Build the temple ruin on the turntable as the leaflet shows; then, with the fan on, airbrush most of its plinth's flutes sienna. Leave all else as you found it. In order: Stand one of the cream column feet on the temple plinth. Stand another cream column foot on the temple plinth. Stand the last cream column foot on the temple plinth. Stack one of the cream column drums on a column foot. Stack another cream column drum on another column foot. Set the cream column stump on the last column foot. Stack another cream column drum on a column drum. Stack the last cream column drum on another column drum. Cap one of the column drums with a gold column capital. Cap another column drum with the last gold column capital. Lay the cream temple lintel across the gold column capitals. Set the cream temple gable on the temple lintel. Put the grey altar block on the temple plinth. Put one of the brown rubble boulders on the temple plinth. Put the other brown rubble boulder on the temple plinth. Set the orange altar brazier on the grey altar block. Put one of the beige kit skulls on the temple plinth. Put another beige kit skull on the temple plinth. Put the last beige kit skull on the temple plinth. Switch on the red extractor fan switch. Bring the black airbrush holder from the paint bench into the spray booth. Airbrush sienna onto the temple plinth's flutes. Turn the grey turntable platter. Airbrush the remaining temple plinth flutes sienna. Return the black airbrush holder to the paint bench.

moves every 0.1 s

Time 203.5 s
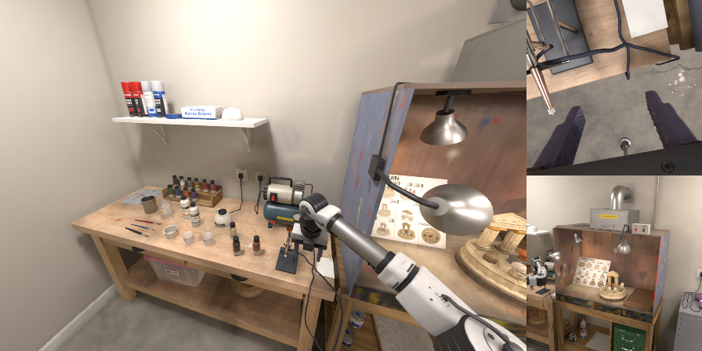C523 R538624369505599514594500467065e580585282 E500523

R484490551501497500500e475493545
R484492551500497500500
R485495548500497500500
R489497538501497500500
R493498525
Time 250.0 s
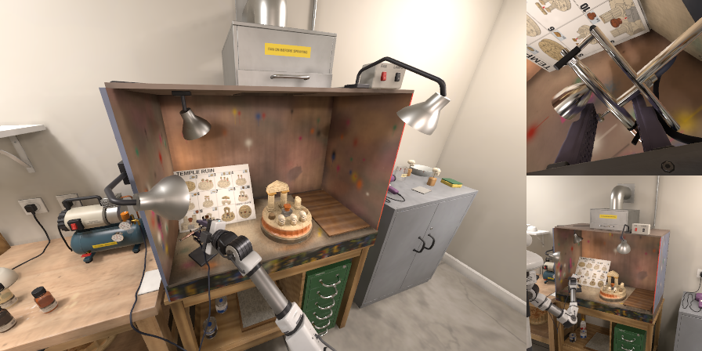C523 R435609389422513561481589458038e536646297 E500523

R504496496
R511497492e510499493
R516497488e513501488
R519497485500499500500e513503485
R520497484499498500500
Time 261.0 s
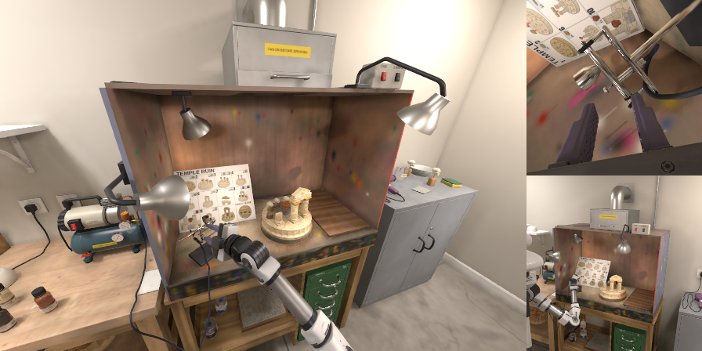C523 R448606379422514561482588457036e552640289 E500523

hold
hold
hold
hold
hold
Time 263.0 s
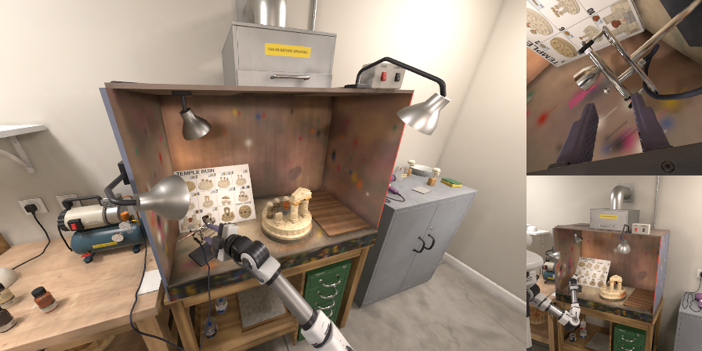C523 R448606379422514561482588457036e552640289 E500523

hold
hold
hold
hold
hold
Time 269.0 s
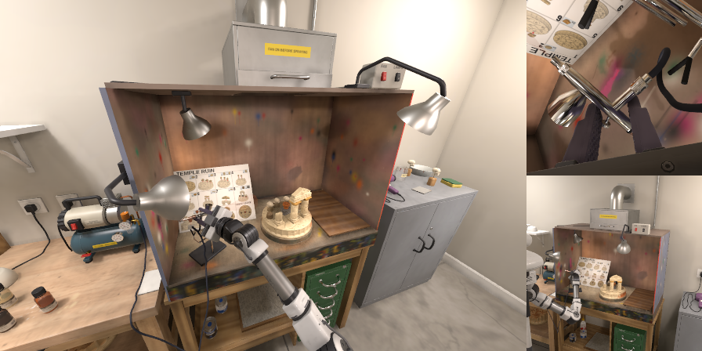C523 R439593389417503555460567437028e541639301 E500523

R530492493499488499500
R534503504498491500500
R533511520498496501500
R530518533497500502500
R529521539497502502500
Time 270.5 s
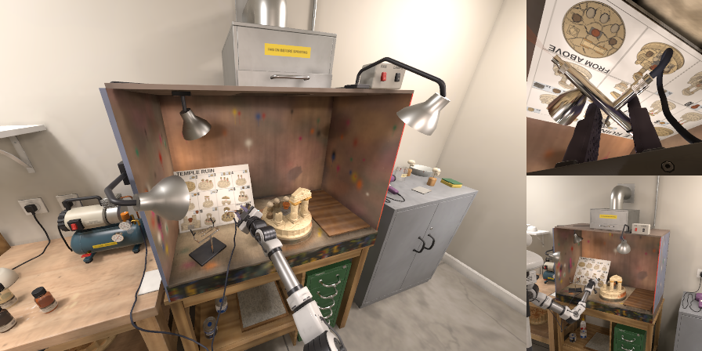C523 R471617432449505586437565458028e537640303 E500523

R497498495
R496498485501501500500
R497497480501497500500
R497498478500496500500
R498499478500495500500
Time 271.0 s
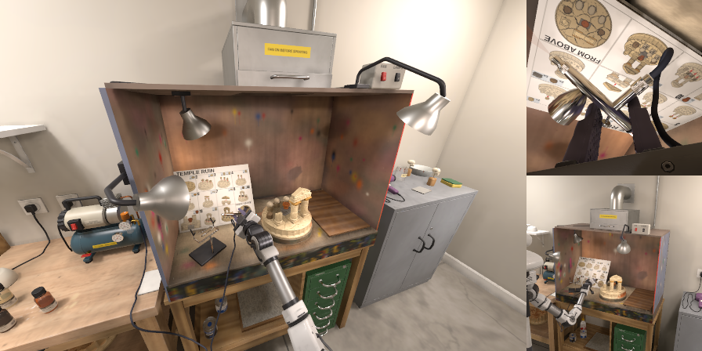C523 R469617424449505586436565459028e533648297 E500523

R500499478500495500500
R502499478500495500500
R503499478500496500500
R504499479500496500500e513503486
R505500479500495500500
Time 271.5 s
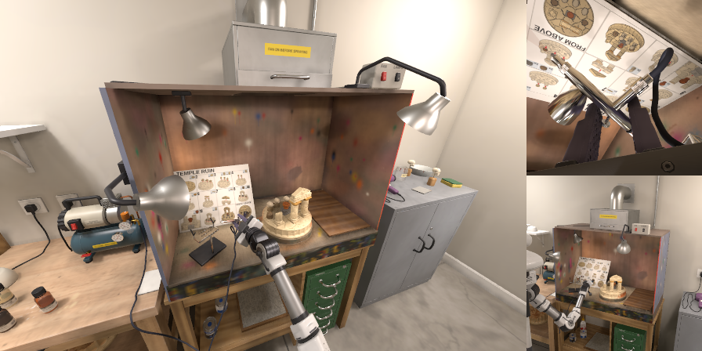C523 R471616412442505582440565454028e539650289 E500523

R508499478500494500500
R509499477500493500500
R511499476500492500500
R513499477500492500500
R514499478500491500500
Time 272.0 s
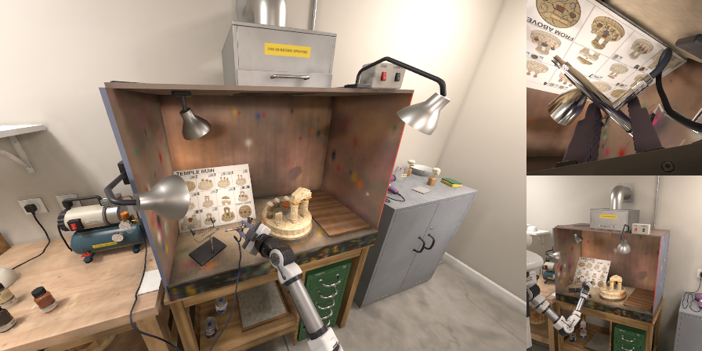C523 R477616399432505573447565446028e547650280 E500523

R515499478500491500500
R517499479500491500500
R518500479500491500500
R520499480500491500500
R521499482500491500500
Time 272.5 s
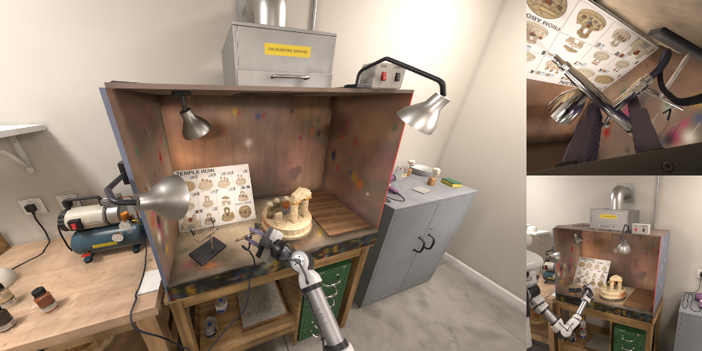C523 R486616387421505561456565438028e553650272 E500523

R522499483500491500500
R523499484500491500500
R523500485500491500500
R524500487500492500500
R524499488500491500500
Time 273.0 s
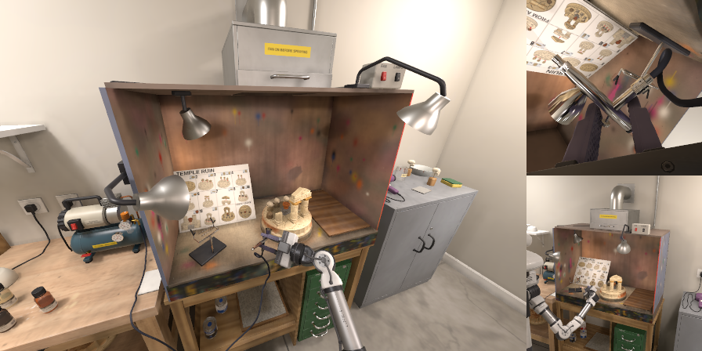C523 R498616379412505548467565432028e555650268 E500523

R526499489500491500500
R526500490500492500500
R526500492500492500500
R526500493500491500500
R526499495500491500500
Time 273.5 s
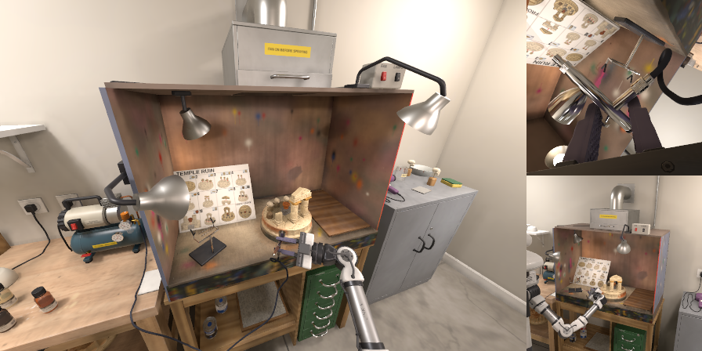C523 R513616374406505533478565428028e560645269 E500523

R526499496500492500500
R525500498500493500500
R525500500500494500500
R524500501500494500500
R523500502500494500500
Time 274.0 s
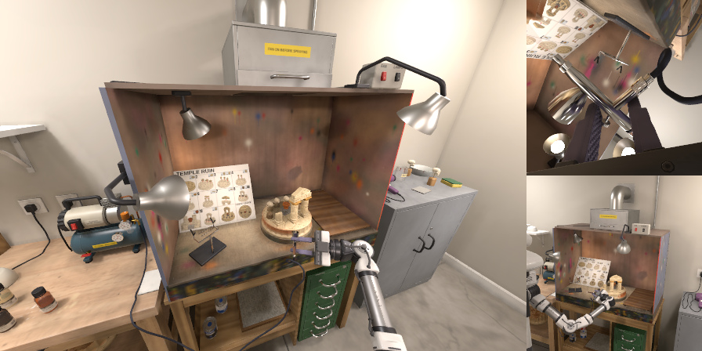C523 R526616373402504520487566426028e564637275 E500523

R522500503500494500500e508480514
R522500505500495500500
R521500506500495500500
R521500507500495499500
R520499508500495499500
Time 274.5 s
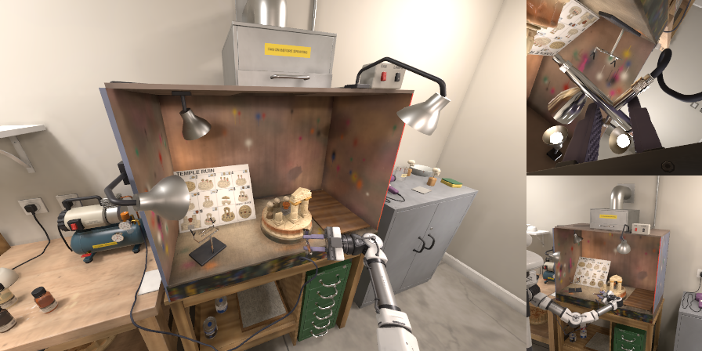C523 R538616376401505510495566425028e567627284 E500523

R518499508500496500500
R515500507
R514501507500501500500
R513501506500504500500
R510501505500509500500
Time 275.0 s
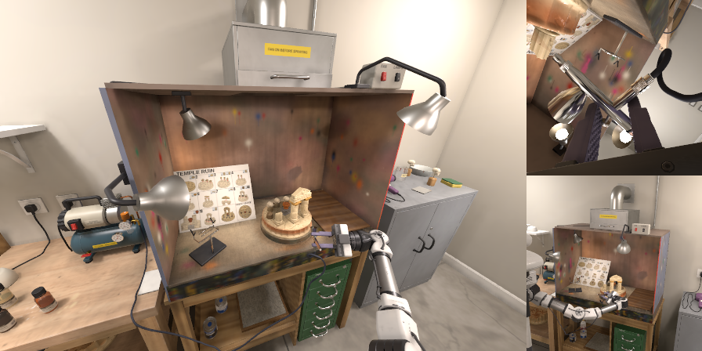C523 R546616380401504512494566425028e566620291 E500523

R509501504500513499500
R508500503500514500500
R507500502500512500500
R504500501500507500500
hold
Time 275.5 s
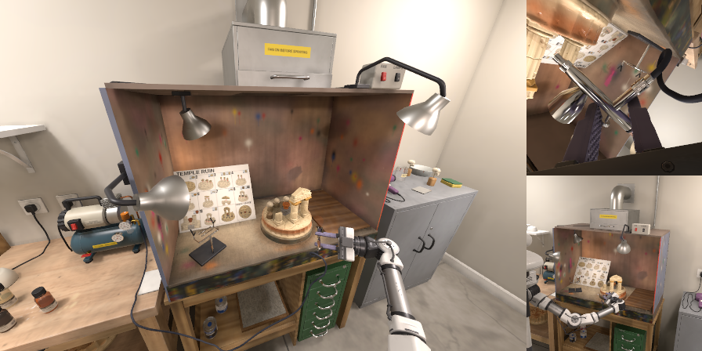C523 R549617381405505531480566427028e569626281 E500523

hold
R497503499501494500500
R493507498502489499500
R491508498502487499500
R491507496502486499500
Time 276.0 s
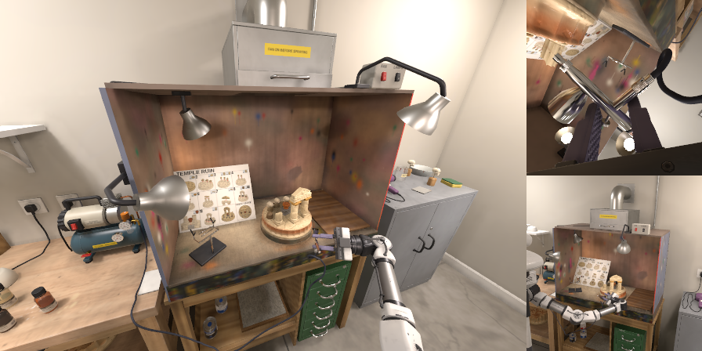C523 R547619380402505518490567427028e567623288 E500523

R490504495502490499500
R488501495500494500500
R486500494500498500500
R484499493500502500500
R482499492500504500500
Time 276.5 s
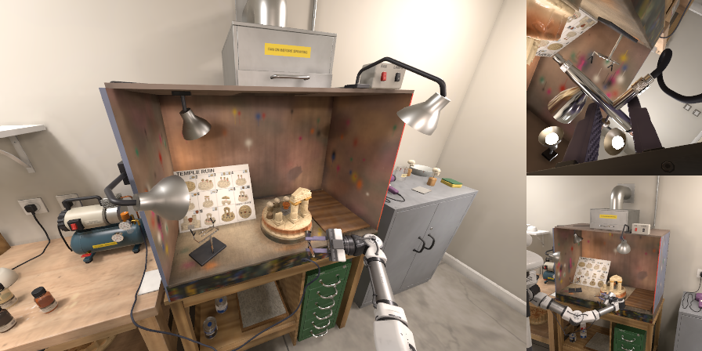C523 R539620377401505510496568427028e566625288 E500523

R481499491500505500500
R479500492500505500500
R479499494500505500500e499517480
R478499495500505500500e498515482
R478499496500505500500
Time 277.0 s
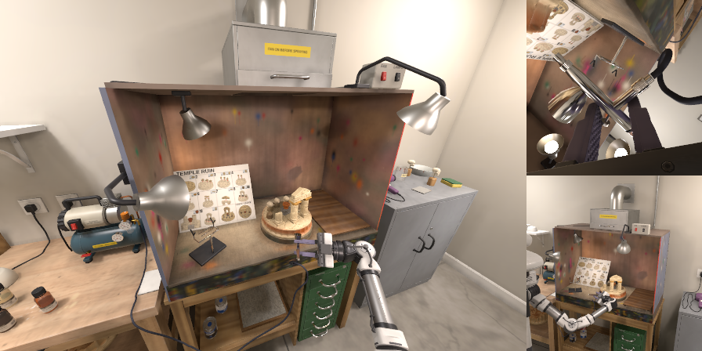C523 R527620373402506520489568428028e565635277 E500523

R477499497500506501500
R476500498500506500500
R475500500500506500500
R475499502500507500500
R474500504500508500500
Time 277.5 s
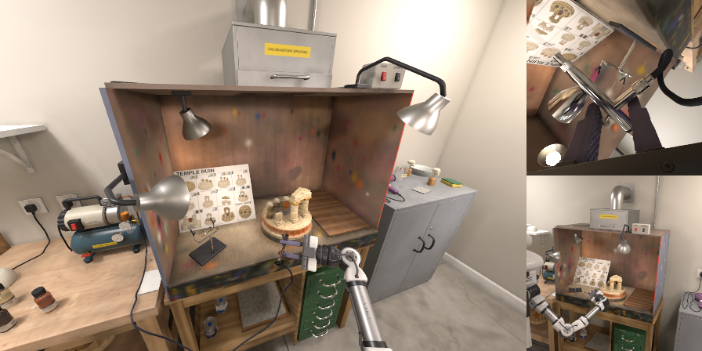C523 R514620374405505532480568430028e560644270 E500523

R474499506500509500500
R474499507500509500500
R474500508500508500500
R475500510500508500500
R475499511500509500500
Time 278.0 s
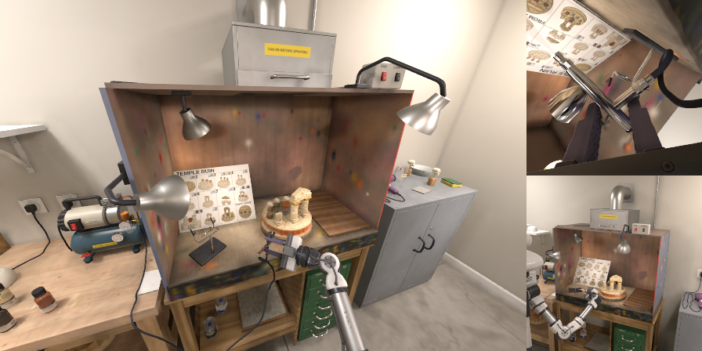C523 R499620378412506547469568434028e555650267 E500523

R476499512500509500500e495504500
R476500513500508500500
R477500515500508500500
R478500516500509500500
R479500517500509500500
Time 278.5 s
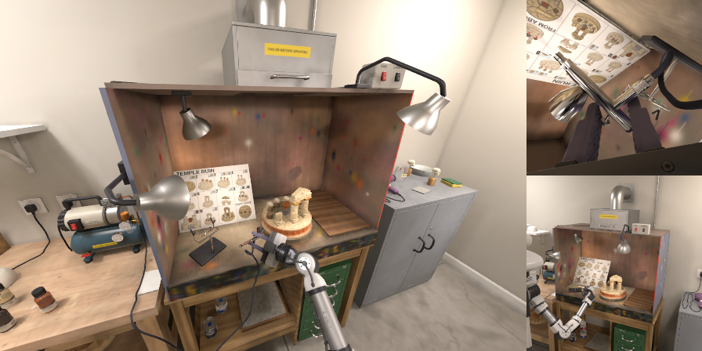C523 R488620386419505559460568439028e552652269 E500523

R480500519500509500500
R481500520500509500500
R482499521500509500500
R484500522500509500500
R485500522500509500500
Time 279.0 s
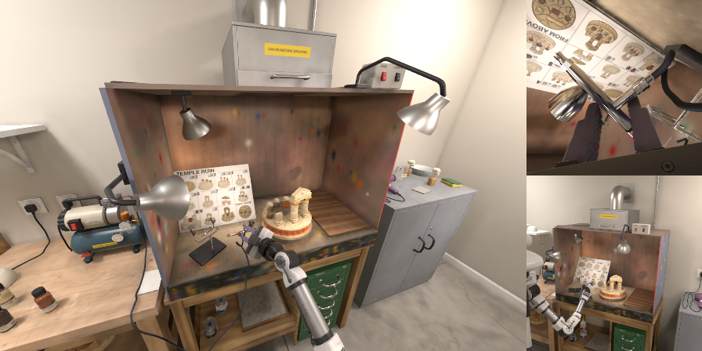C523 R477620398431505572449568447028e550650277 E500523

R486500523500509500500
R488500524501508499500
R490500524501508500500
R491500524500507500500
R492500523500506500500
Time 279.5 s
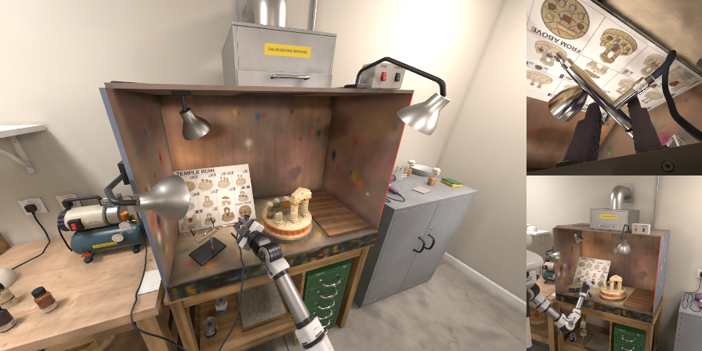C523 R471619411442505581443568454028e542650287 E500523

R495500522500505500500
R496500521500505500500
R497500522500505500500
R499500522500505500500
R500500522500504500500
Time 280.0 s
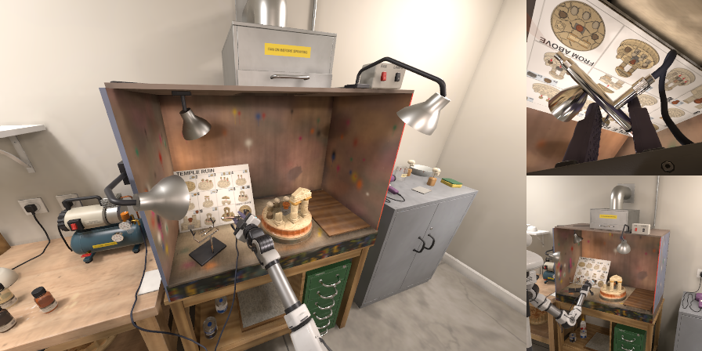C523 R469619423449505586439568459028e535648295 E500523

R501500521500504500500
R502500521501504500500
R504499518
R504498513500500500500
R503495504499494501500e521479508
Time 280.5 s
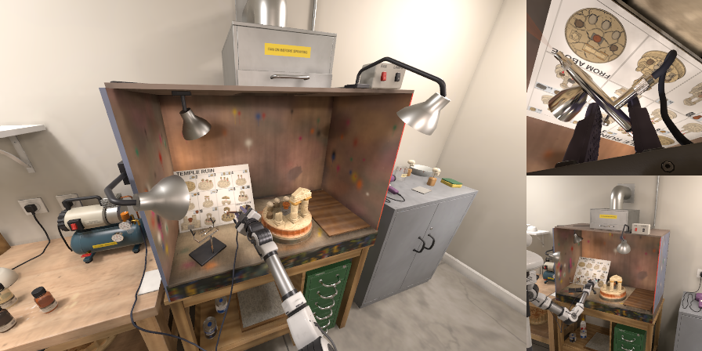C523 R470619433451505587438568461028e533644302 E500523

R502494496499489501500e539464508
R503494491499487501500e542460506
R502494486499486501500e527475501
R498489481499485501500e508496497
R491481472499483502500e501505495
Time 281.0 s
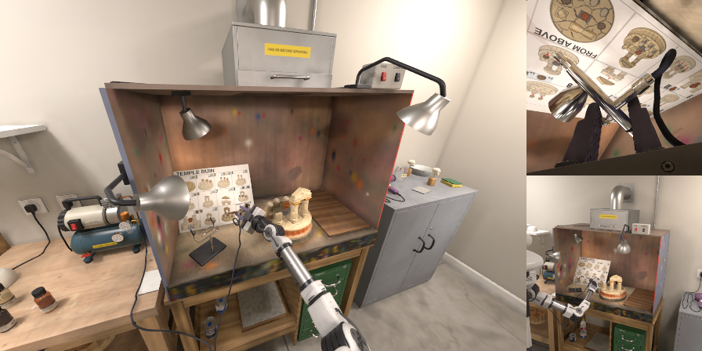C523 R470614425430505572449566445028e547631303 E500523

R486476465499481502500
R484473461499481501500
R481473458499482501500
R477474457501488500500
R474475457503494499500
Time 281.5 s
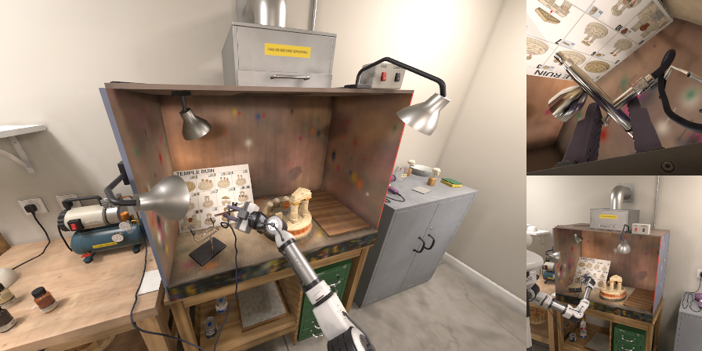C523 R460600403413505550465565433028e550631301 E500523

R472477458504496499500
R472479460504497499500
R470485473504501499500
R469491488504506499500
R473497501504508500500
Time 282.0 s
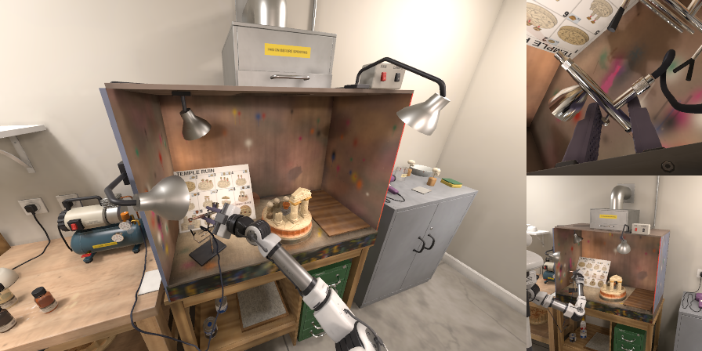C523 R443592390415503553465571439028e554626301 E500523

R480500508504508500500
R489501507
R497500503501502500500
hold
hold
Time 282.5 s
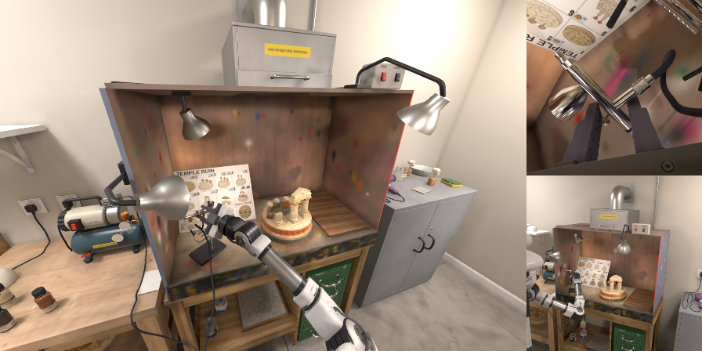C523 R439593392418501558461573444028e550628304 E500523

R500501501
R497506502502502500500
R493511502503504501500
R491512497499503503500
R491512492496502504500
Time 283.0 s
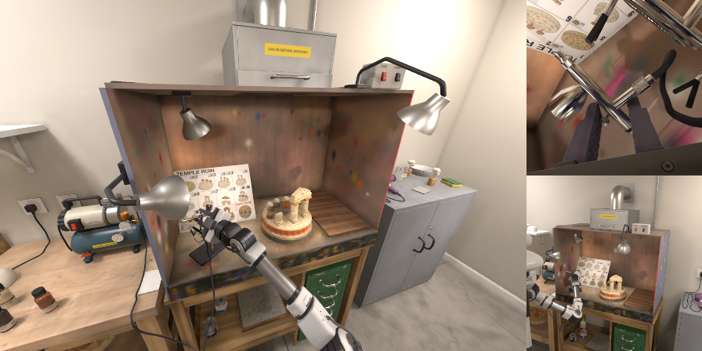C523 R437596392420499561458573446028e545635302 E500523

R495514494
R498517498500500500500
R500517500504499497500
R500515499507499494500
R500513499509500491500
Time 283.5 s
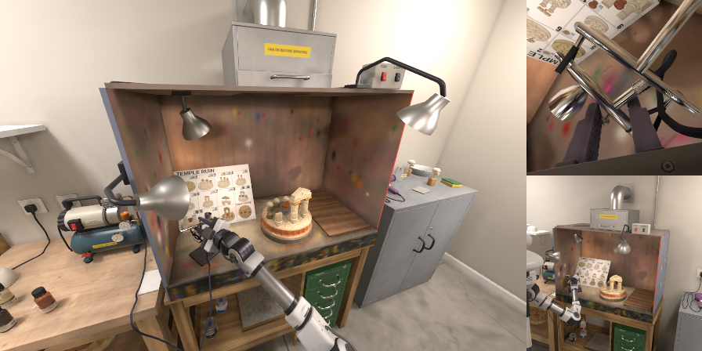C523 R436606390421499561461577450028e545639298 E500523

R499512499510500490500
R498510499508499491500
R498509499505499492500
R498506499502500495500
R498504500500500498500
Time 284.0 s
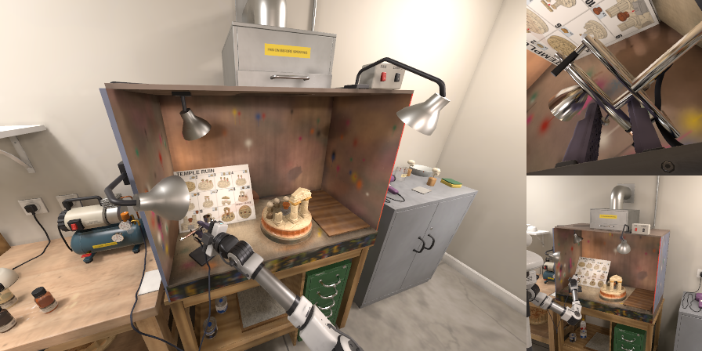C523 R435609390421503561472587460027e547637299 E500523

hold
hold
R499502500498499501510
hold
R499502500499500500500
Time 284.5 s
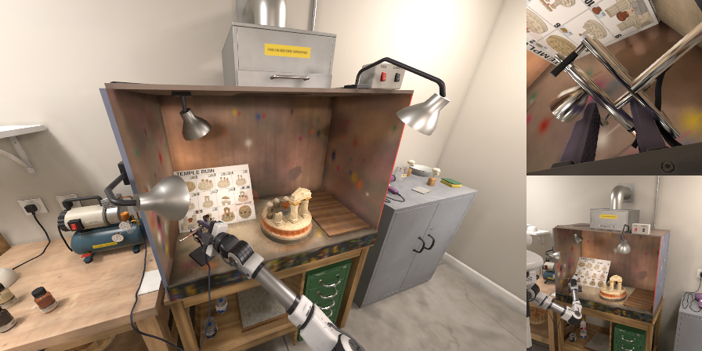C523 R435609390421502561472587460036e547636299 E500523

R499502500499500500500
R498504499
R498503499498500496500
R498502499498500489500
R502500497498500490500
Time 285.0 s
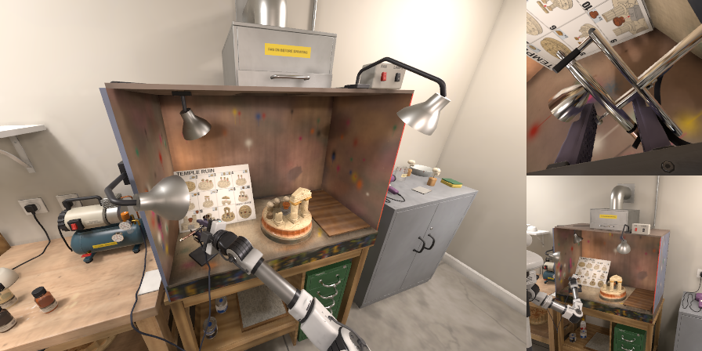C523 R435609390421512561481589458037e548633301 E500523

R507498494
R513496490
R517496487
R518496485
R518497485500500500527
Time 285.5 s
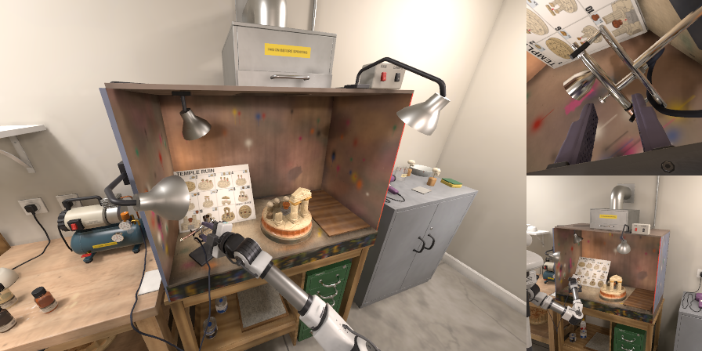C523 R443608383422513561482589458037e554632296 E500523

R519494486499500500500e518494485
R520490486498500500500e520490486
R518488492498500494500e519476498
R512488500497498486500
R508484507495496479500
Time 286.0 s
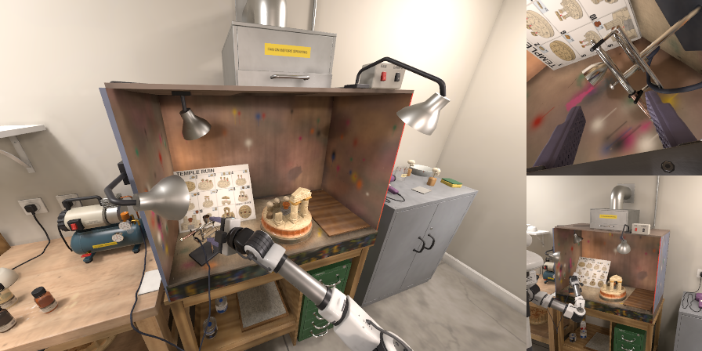C523 R452602379424527559495589454064e564621294 E500523

R508477513494496474500
R503479514494496472500
R496487513494495471500
R489497512494495471500
R485504511495496471500
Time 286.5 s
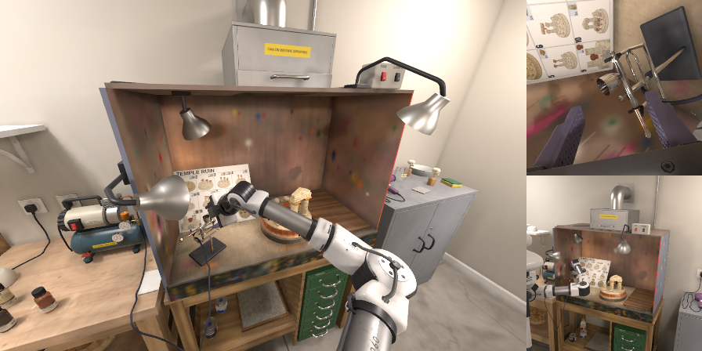C523 R450595386445569547544572446064e559580311 E500523

R482511510495496472500
R480514509495496473500
R482512507496497478500
R487509504497498485500
R493505502498499492500
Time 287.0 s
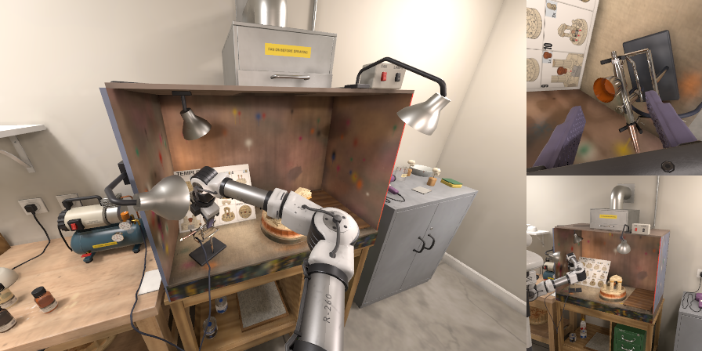C523 R441601390474589538570544445064e535562324 E500523

R497502501500500497500
hold
R500500499500500500500
hold
hold
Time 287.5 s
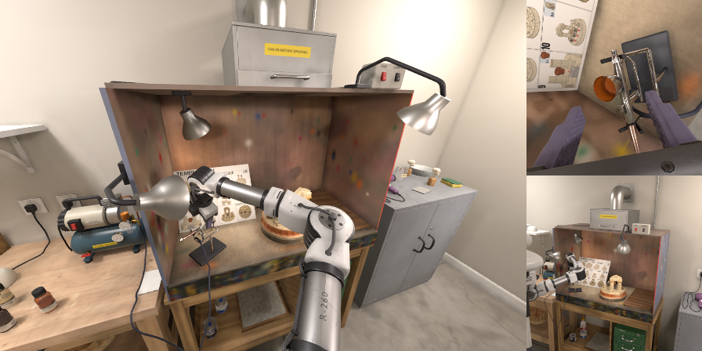C523 R441601390476589538571543444064e533561325 E500523

hold
hold
hold
hold
hold
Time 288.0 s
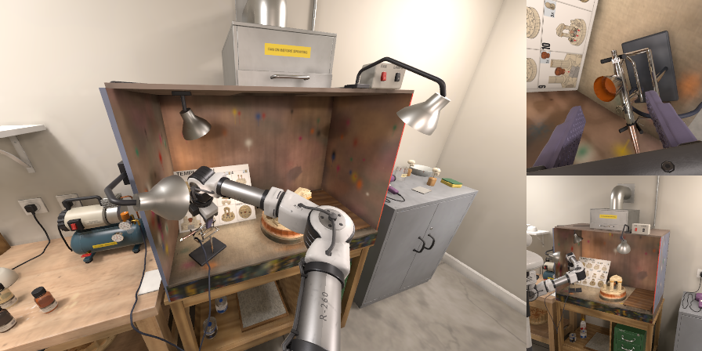C523 R441601390476589539571543444064e533561325 E500523

hold
hold
hold
hold
hold
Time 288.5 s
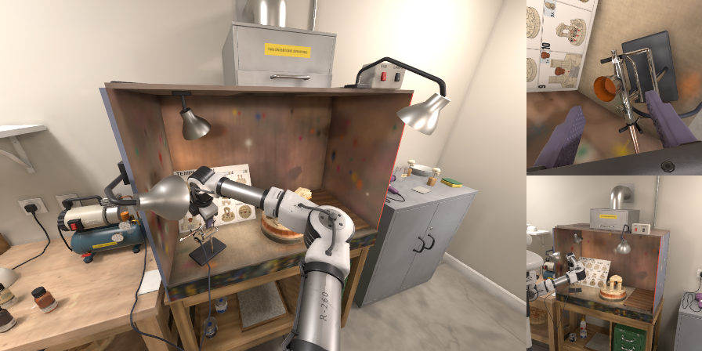C523 R441601390476589539571543444064e533561325 E500523

hold
hold
hold
hold
hold
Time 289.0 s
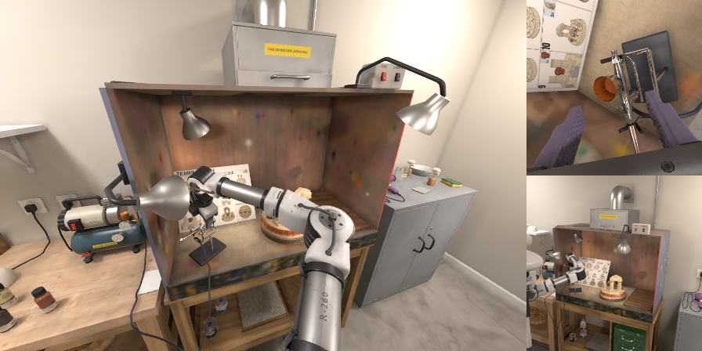C523 R441601390476589539571543444064e533561325 E500523

hold
hold
hold
hold
hold
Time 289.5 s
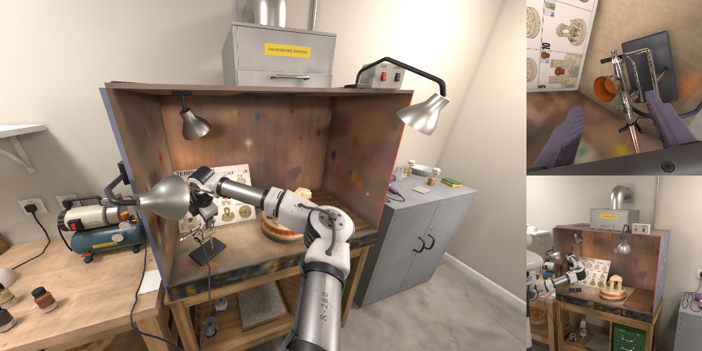C523 R441601390476589539571543444064e533561325 E500523

hold
hold
hold
hold
hold
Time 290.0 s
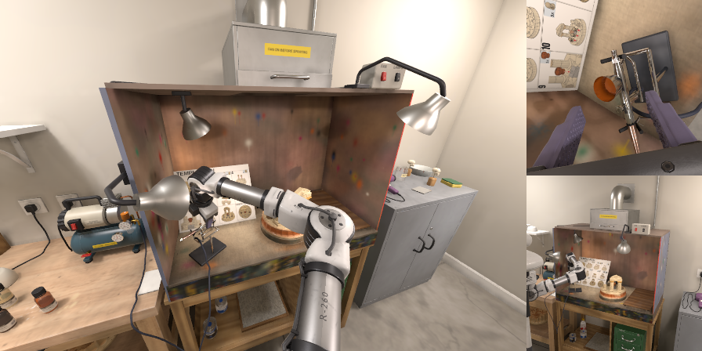C523 R441601390476589539571543444064e533561325 E500523

hold
hold
hold
R501505500496500495500
R502510499492499489500
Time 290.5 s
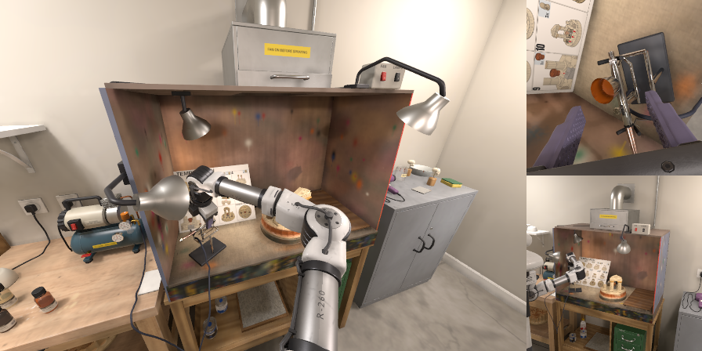C523 R441603390480592535573537443064e532561325 E500523

R502514498489499484500
R502515497487499481500
R502513496487499482500
R502513497490499486500
R501519498495500492500
